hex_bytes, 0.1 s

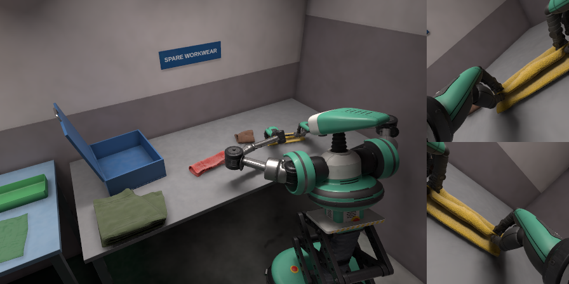R 511 964 1528, -15 89 43, -27 -45 85, 2, tips 18 35 124, 21 51 126, 5 52 127, -13 47 121, -27 49 109. L 333 963 1487, -4 89 45, 10 45 -89, 1, tips 16 -36 124, 23 -52 126, 6 -52 126, -13 -47 122, -28 -49 109. Base. Camera 1003, -2 55 84, 100 4 0

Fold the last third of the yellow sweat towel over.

8007FB803847800801FFF7FD7E68147FF8168097FB8178078008008008008008007FF8078057B97FB802FFF7FC81581C8077E58108017EF8068007EC8007F97F3800800800800
